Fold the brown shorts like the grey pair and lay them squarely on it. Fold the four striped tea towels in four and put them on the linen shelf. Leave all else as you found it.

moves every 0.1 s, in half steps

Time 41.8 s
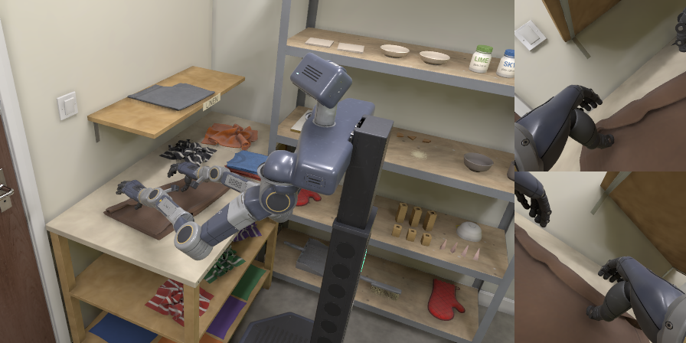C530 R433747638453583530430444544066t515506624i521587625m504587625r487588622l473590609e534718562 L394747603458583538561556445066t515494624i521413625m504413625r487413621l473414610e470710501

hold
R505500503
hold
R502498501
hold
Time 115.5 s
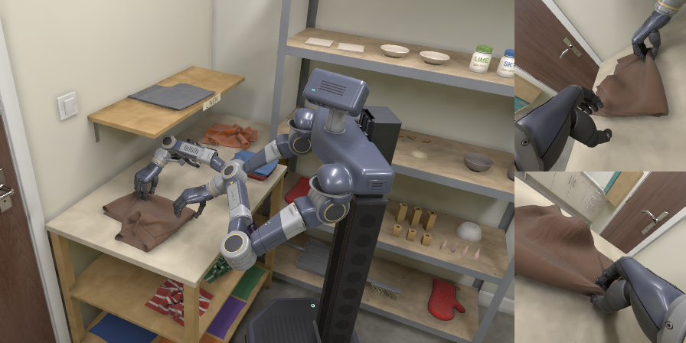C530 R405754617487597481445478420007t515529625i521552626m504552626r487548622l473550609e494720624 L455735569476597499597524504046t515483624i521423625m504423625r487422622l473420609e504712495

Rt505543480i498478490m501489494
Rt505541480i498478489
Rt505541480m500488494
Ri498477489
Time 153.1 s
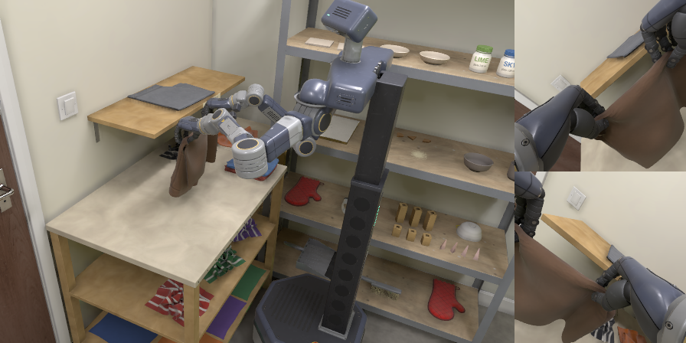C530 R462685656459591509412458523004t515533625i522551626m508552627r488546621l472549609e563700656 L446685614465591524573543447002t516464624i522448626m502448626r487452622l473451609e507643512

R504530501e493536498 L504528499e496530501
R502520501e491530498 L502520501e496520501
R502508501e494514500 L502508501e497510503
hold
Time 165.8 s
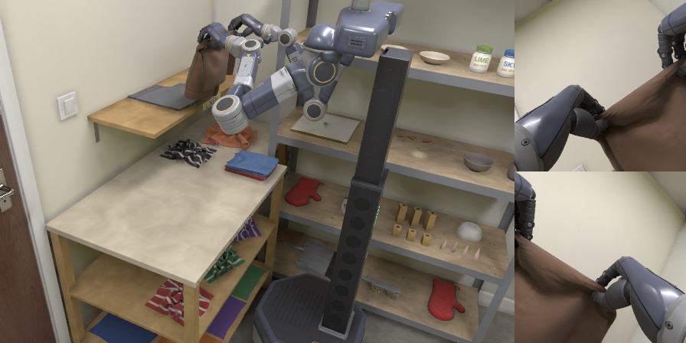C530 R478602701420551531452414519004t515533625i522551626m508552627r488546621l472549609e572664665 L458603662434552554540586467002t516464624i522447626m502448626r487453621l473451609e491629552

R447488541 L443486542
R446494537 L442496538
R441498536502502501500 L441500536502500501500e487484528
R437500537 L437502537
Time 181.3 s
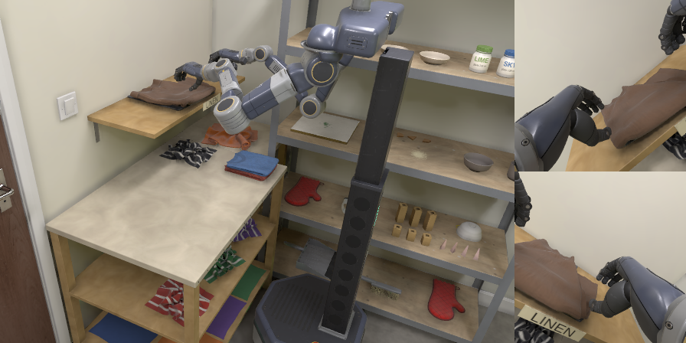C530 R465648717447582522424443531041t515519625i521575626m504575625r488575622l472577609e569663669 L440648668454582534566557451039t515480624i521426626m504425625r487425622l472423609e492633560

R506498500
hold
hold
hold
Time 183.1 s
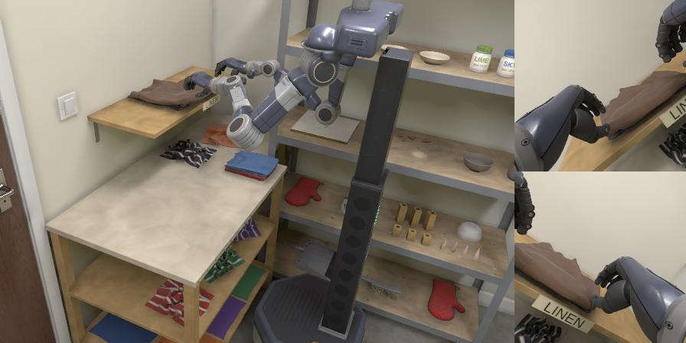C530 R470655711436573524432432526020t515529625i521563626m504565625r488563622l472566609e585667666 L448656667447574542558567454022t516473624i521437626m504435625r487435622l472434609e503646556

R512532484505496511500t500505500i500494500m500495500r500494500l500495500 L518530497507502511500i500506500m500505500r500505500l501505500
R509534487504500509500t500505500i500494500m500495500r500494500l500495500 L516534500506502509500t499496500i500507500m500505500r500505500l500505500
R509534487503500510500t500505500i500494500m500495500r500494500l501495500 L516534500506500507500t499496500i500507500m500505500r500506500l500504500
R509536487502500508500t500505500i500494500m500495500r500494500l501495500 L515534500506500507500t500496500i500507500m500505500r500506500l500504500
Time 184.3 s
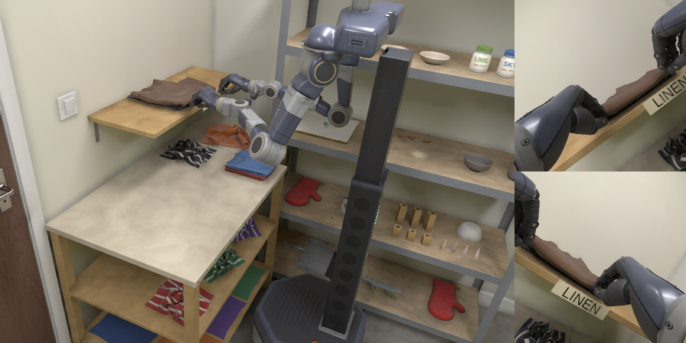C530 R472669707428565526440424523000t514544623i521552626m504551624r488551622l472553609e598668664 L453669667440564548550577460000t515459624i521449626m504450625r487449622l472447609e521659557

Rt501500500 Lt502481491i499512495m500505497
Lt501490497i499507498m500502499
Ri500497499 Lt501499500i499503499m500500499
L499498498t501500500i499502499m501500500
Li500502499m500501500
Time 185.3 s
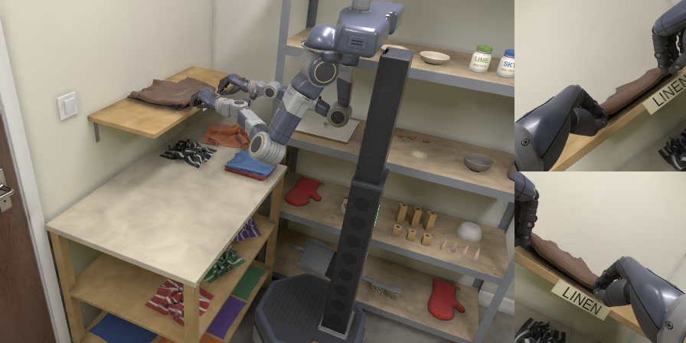C530 R471669707428565526440424523000t515542624i522552626m504552625r488551622l472553609e597668664 L451670668440564548550576460000t514461624i521451625m504451625r487449622l472447609e520659558

R482506509 L480506509
R480504509 L480504509t501496498m500501500
R480500509 L480500509m500501500
R480498509 L480500509
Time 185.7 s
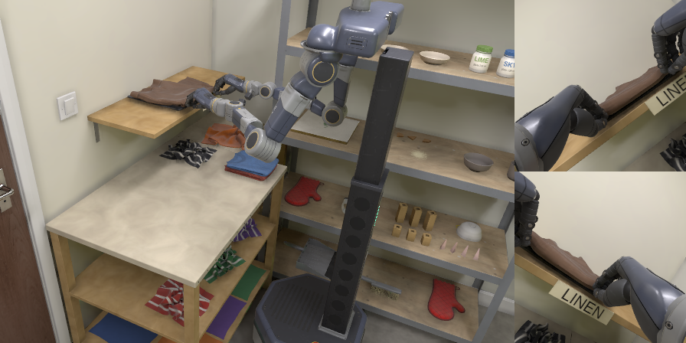C530 R466670710428565526440424523000t515542624i522551626m504552625r488551622l472552609e592668666 L447671670441565548550576460000t514461624i521451625m504451625r487449622l472447609e517657561

R480498509 L480498509
R480498509 L480498511t501490497i500504499m500503499r500504500l500504500
R480498511t501509497i499491497m500498499r500496500l500496500 L480498509t503477490i499511495m501507497
R484500508t503523490i498484493m500494497 L484498508t506465482i498518491m501510495
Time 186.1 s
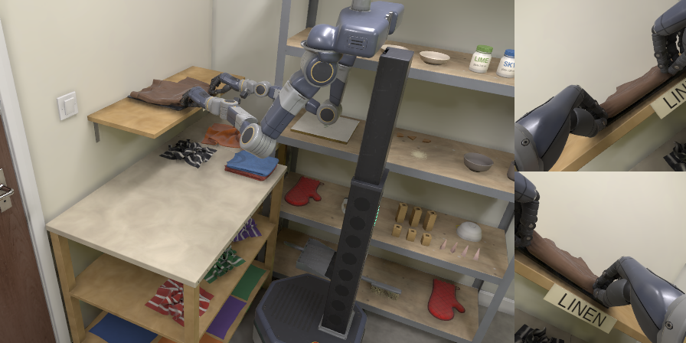C530 R461670712428565526440424523000t514542624i522551626m504552625r488551622l472552609e586668668 L441671673440564548550576460000t514458623i522452625m504452625r487452622l472450609e513655564

R489500505t505534481i497477489m500491495l500497500 L489498505t506466481i497519490
R495498503t506534481 L494498502t506469482
Lt507470483i497519490
Ri498478489
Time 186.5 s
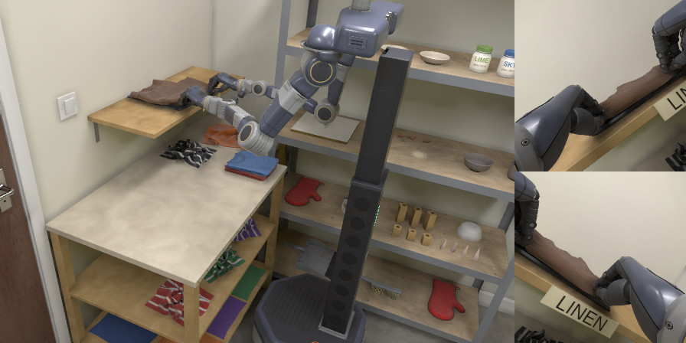C530 R459670713428565526440424523000t512547622i521549625m503551625r488547622l472549609e584667668 L440671674440564548550577460000t513453621i521452625m502452625r487453622l472451609e511654565

Rm502491495
Lt507472484
Ri497479489
hold
hold
Rt507530482
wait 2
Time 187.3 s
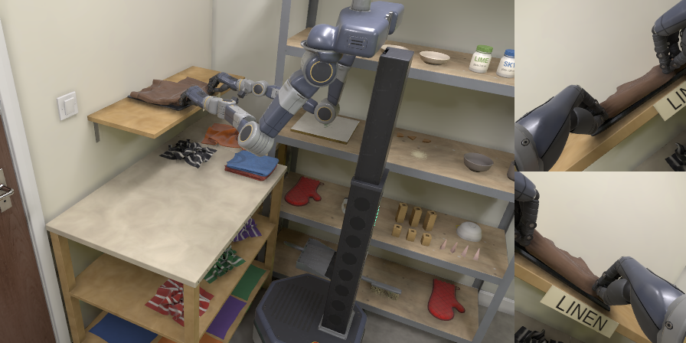C530 R459670713428565526440424523000t513548622i522548625m504551625r488547622l472549609e584667668 L440671674440564548550577460000t513452621i522452625m502452625r487453622l472451609e511654565

R513498495t506525486i497484492m501493496r500502500l499503501 L513498495499500498500t506477487i497515493m502507496r500498500l500497501
R526498489t504503497i499503500m500507500r499511501l498510502 L526498489t504497498i499498500m501494500r500489501l498488502e507504486
R539496484499502498500t503477503i500521502m500520501r499523502l498522501 L539496482498500499500t502523503i500480501m501475502r498474501l499476501
R549492481498502494500t503472503i500525500m500524500r499528500l500523500 L545492476497500497500t502532504i500471501m501476501r499473500l500476500
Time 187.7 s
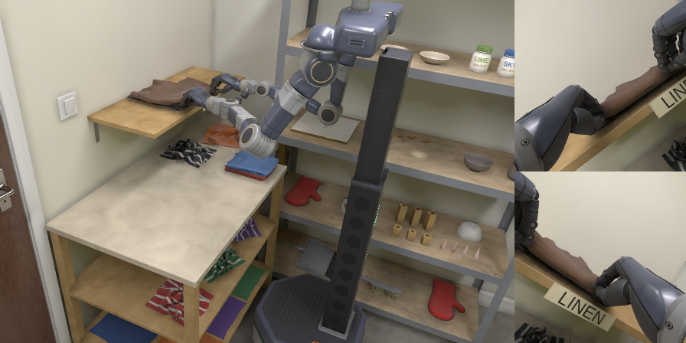C530 R464670711429565527439424523000t513546621i522553626m504558625r487557623l470558611e589668666 L444671671441566547551575459000t513454621i522447626m503445625r487442623l470440611e514656562

R551490481497504490500t502470503i500521500r501522499 L549490475494502491500t502530503i501476500m501482500r501481499
R550488485495506487500i499514499r501510498l501509499 L546488478489502488500i499486500m501489499r502491499l501491499
R547484490491506482500t500492500r501503499l502507499 L540488479486504485500i499496499l501494499
R547482496490508476500 L539488482485506481500l501496499
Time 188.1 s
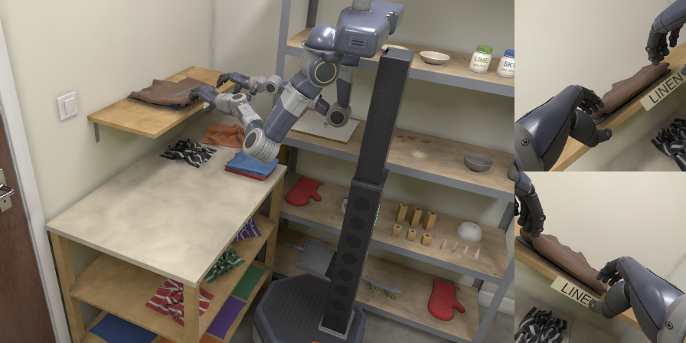C530 R475668708437573526433432529045t515517624i521576625m504577625r487577622l471576610e597668664 L454669666448573543556568453045t515483624i521423626m504424626r488423622l472422610e515655555

R547480498489508474500 L537486482482506480500e450454474
R546476500490506476500 L537486482482506480500e445450479
R538478502491504482500 L529488484485504483500e458460488
R528484503495504487500 L522490490490504486500
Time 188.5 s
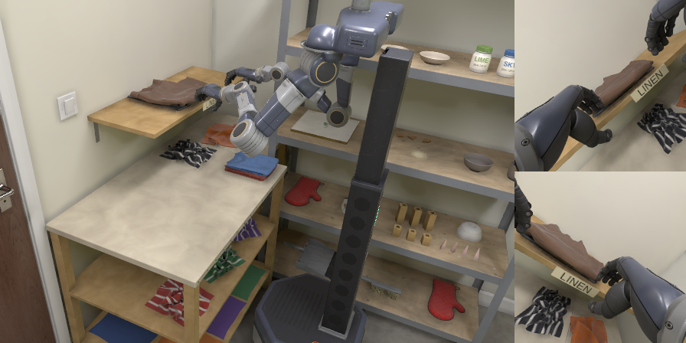C530 R485664708452585523424447537046t515516625i521577625m504577625r488578622l473580609e596668664 L462667662460585535563553443047t515484624i521423625m504422626r488423622l472420609e505646550

R515492502498502492500
R506496500 L506498498
L502498499
hold
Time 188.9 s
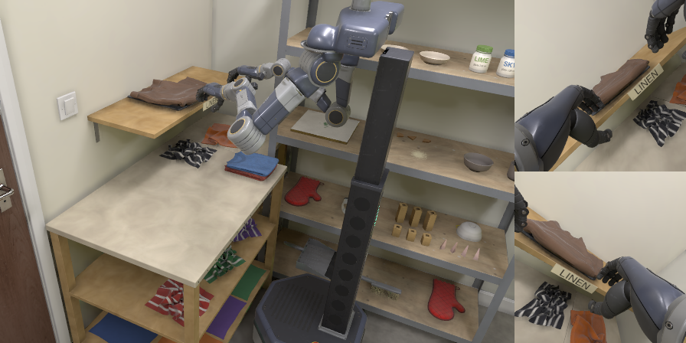C530 R487663708455586522422450538046t515516625i521577625m504577625r488578622l473580609e595668664 L463666662464587534564550441047t515484624i521423625m504422626r488423622l472420609e504645550

R502500499
R502506499e495506495 L502504499
R502514499e495516495 L502514499e499514502
R501524498e495526497 L502524499e499524502
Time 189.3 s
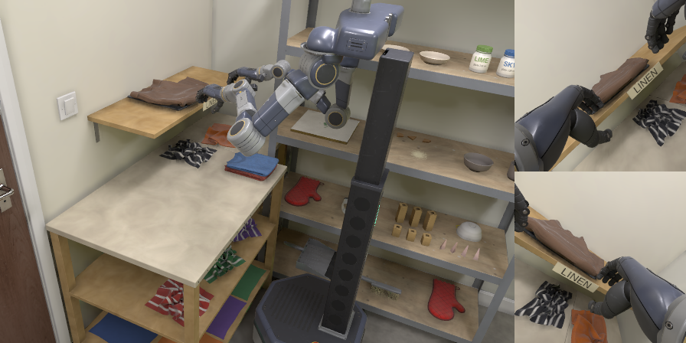C530 R487665708455586522422450538046t515516625i521577625m504577625r488578622l473580609e595670664 L463668662463587534564550441047t515484624i521423625m504422626r488423622l472420609e504646550

R502534501e496534499 L502534499e499534502
R502542499e498540501 L502542499e501540502
R502550499e502542501 L504550499e504546501
R504548499e502542501 L504548499e502546501
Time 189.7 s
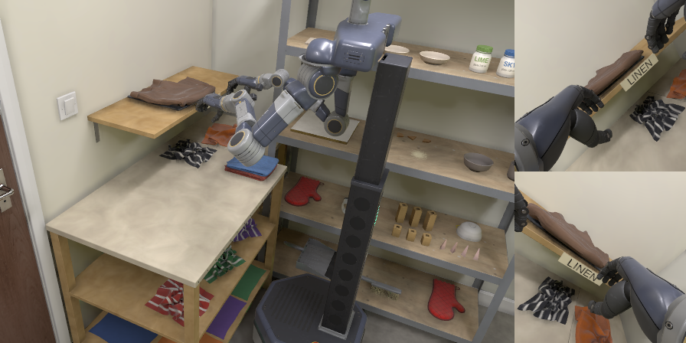C530 R486676708455586522422450538046t515516625i521577625m504577625r488578622l473580609e596678664 L463679662464587534564550441047t515484624i521423625m504422626r488423622l472420609e504655550

R504544499e500542500 L502544499498500501500e501544502
R502540499e498540499 L502542499e499540502
R502538499e496540499 L502538499500500500500e498538501
R501538498e496540501 L502538499e498538501
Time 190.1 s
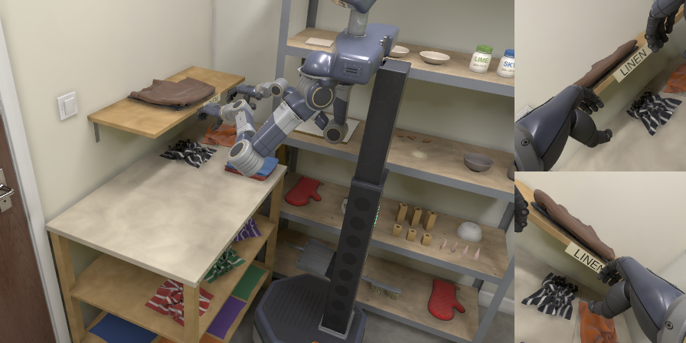C530 R487685708455586522422450538046t515516625i521577625m504577625r488578622l473580609e596687664 L463688662464587534564550441047t515484624i521423625m504422626r488423622l472420609e504665550

R502536499e496540499 L502536499e498538501
R504538499e496540499 L502538499e500538500
R503540497e498540501 L502540499e500540500
R502538499e496540501 L501538498e498540501
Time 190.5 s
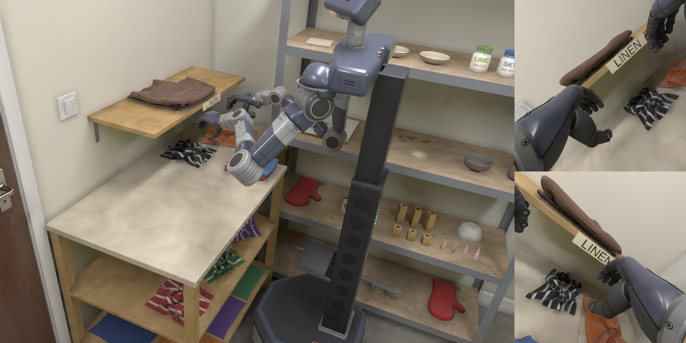C530 R487694708455586522422450538046t515516625i521577625m504577625r488578622l473580609e596696664 L463697662464587534564550441047t515484624i521423625m504422626r488423622l472420609e504674550

R502538501e496540499 L502536499e498540501
R502538499e496540499 L502538499e498540501
R501540498e498540501 L504542499e500540500
R502538499e498540501 L502538499e500540500
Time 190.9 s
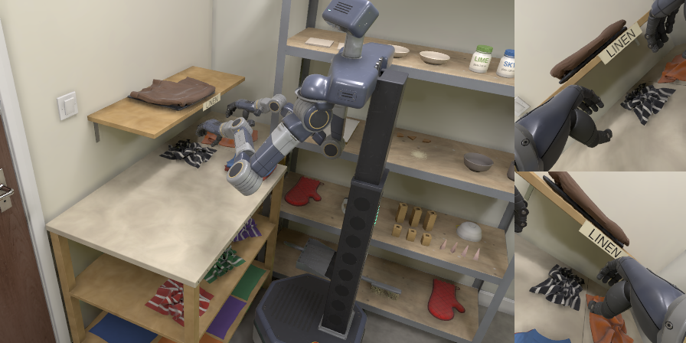C530 R487703708455586522422450538046t515516625i521577625m504577625r488578622l473580609e596705664 L463706661464587534564550441047t515484624i521423625m504422626r488423622l472420609e504683550

R502538499e496540499 L502536499e498538501
R502538499e496540499 L502538499e498538501
R502538499e498540501 L502538499e498540501
R502536499e496540501 L502536499e498538501
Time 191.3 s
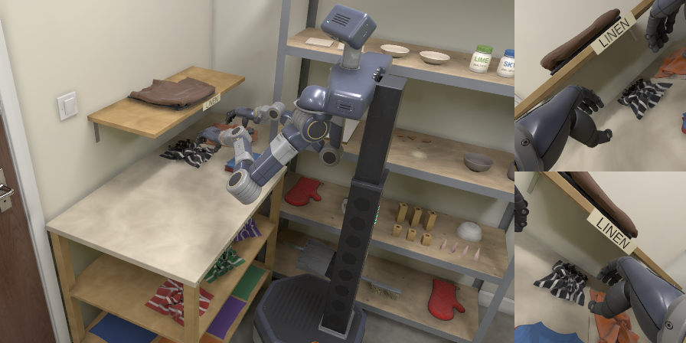C530 R487712708455586522422450538046t515516625i521577625m504577625r488578622l473580609e596714664 L463715662464587534564550441047t515484624i521423625m504422626r488423622l472420609e504691550

R504530499e491540498 L504530499e494534502
R502520499e491532498 L502520499e492526500
R502508499e494516500 L502508499
hold
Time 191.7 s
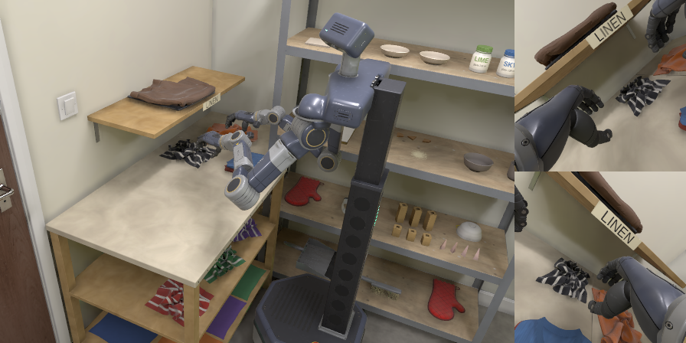C530 R487715708455586522422450538046t515516625i521577625m504577625r488578622l473580609e595721663 L463718662464587534564550441047t515484624i521423625m504422626r488423622l472420609e503697550

hold
hold
hold
hold
R501506498e498506501 L502506499e500506500
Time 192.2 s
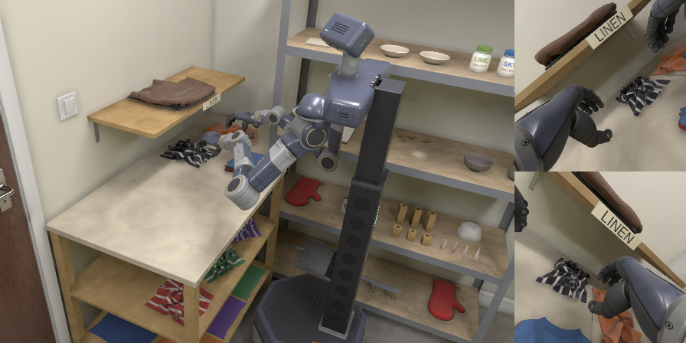C530 R487715708455586522422450538046t515516625i521577625m504577625r488578622l473580609e595721663 L463718662464587534564550441047t515484624i521423625m504422626r488423622l472420609e503697550

R501522498e498522501 L502520499e500522500
R502536499e498536499 L502536499e500536500
R502544501e498542501 L502544499e502542499
R500544500e498542501 L502544499e502542499
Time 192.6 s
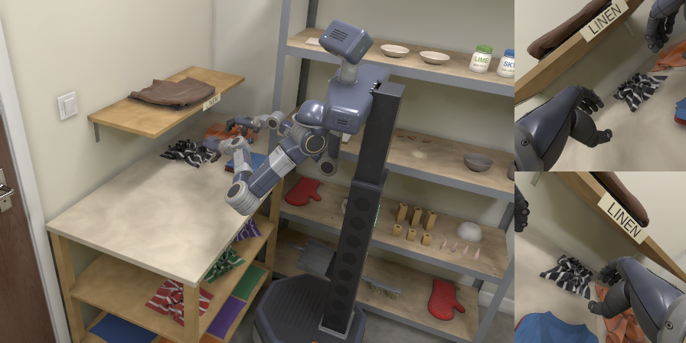C530 R487723708455586522422450538046t515516625i521577625m504577625r488578622l473580609e595727663 L463726662464587534564550441047t515484624i521423625m504422626r488423622l472420609e504704550

R502536499e496540499 L502536499e498538501
R501518498e494528500 L502520499e496524501
R502504499
hold
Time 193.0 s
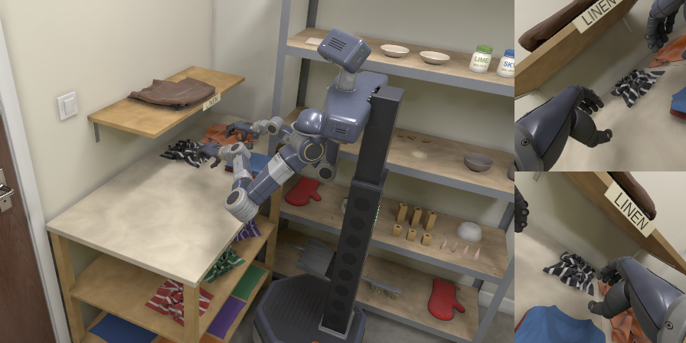C530 R486728708455586522422450538046t515516625i521577625m504577625r488578622l473580609e595733663 L463731662464587534564550441047t515484624i521423625m504422626r488423622l472420609e503710550

hold
hold
hold
R494502508497502497500t500506500i500495500m500496500r500495500l500496500 L497502511497502497500t500494500i500505500m500506500r500505500l500505500
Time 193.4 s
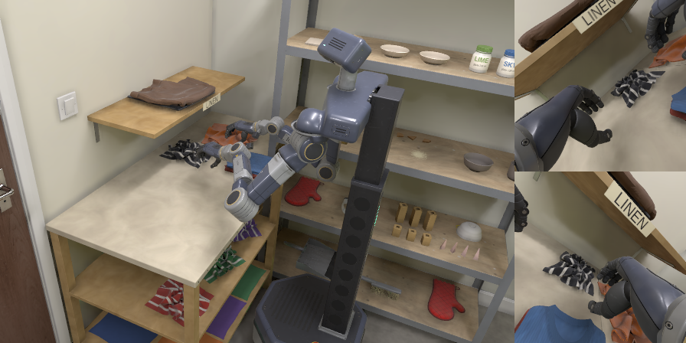C530 R486728708455587522422450538046t515516625i521577625m504577625r488578622l473580609e595733663 L463731662464587534564549441047t515484624i521423625m504422626r488423622l472420609e503709550

R486502518496502493500 L492504525495504495500
R477504529495500489500m500496500r500495500l500496500 L487508538492506492500i500505500r500505500l500505500
R470508535492500486500t500504499i500499500m500500501l500497500 L486510547489508488500t500496500
R466510538492502486500t500511498i500496499m500498500 L482510550487510489500t501489498i500505499m500503499
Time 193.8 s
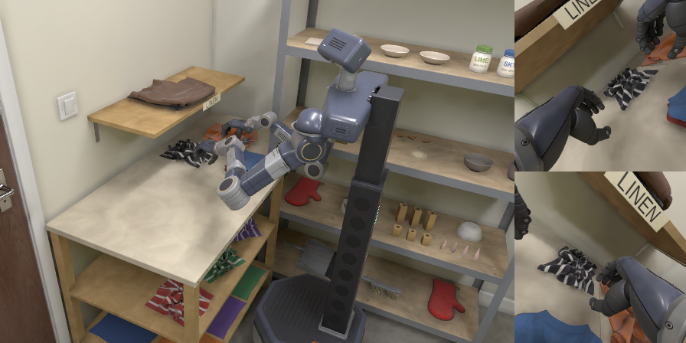C530 R481730715464591518418460541035t515523624i521572625m504574625r488572622l473575609e582732663 L460733671472592528564540434034t515478624i521428625m504428626r488428622l472426609e496703558

R468512535494502485500t500502500i500499500m500499500 L482510548487510489500t500498500i500501500m500501500
R469514533494500485500t500507499i500496499m500497499 L483512546489510488500t500502500
R469516533492500486500t500494501i500501501m500499500 L483514546489510488500m500499500e471452555
R467518533492502484500 L481516544487508489500
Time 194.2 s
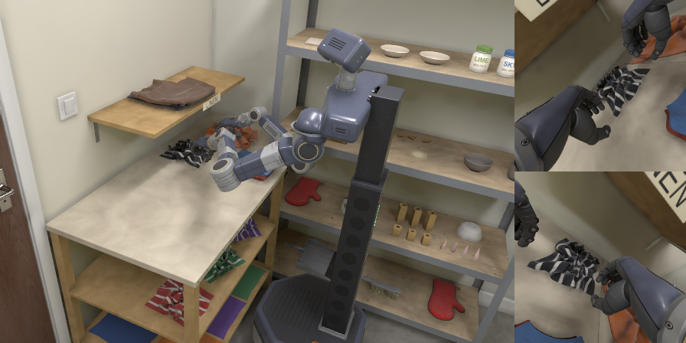C530 R474734723475596513415472544029t515526624i521570625m504572625r488572622l473574609e567727665 L456737681482596521561527426033t515477624i521429625m504429625r488428622l472426609e488693570

R465520532492502484500 L479518545487508489500
R463524532492500486500t500498500 L477520547487508489500
R463528532494500485500 L477520547487506489500
R464532530494500485500 L478524543487506489500
